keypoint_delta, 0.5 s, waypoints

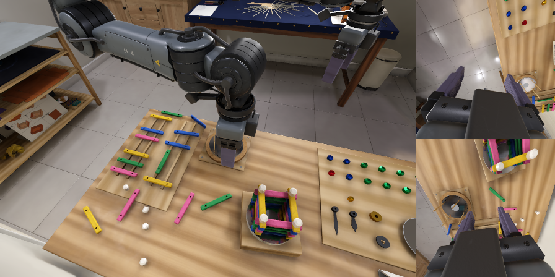R 41 363 271, 0 100 0, -28 -1 -96, 55. L 364 311 515, 0 100 0, -71 0 -70, 94. Base. Camera 556, -3 76 65, 100 3 0

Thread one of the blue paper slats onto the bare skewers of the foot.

R521510548477500471524501529 L500500500 B500500500
